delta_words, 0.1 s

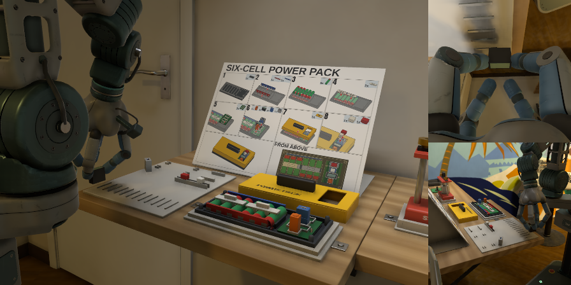R -254 233 746, -30 93 22, -95 -27 -18, 35, tips 0 -32 157, 33 0 157, 0 22 153, -21 0 153. Base. Camera 1095, 0 24 97, 100 -2 0

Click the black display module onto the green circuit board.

R right 14 up 25 near 7 cw 3 close 15t500506498i489500497m500500500r501500500
